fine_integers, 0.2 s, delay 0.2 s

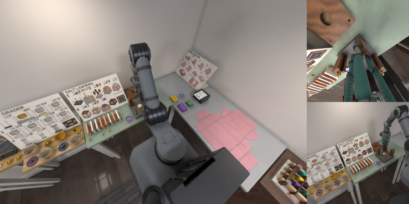R 584 -87 116, 0 1 -100, -1 -100 -1, 38. Base. Camera 2 130 840, 50 -31 -81, -52 -85 0
58402,-8716,11613,-31356,120,-77,3838,0,0,0

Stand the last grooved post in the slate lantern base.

58423,-8508,11589,-31334,82,-41,5296,1,-4,0
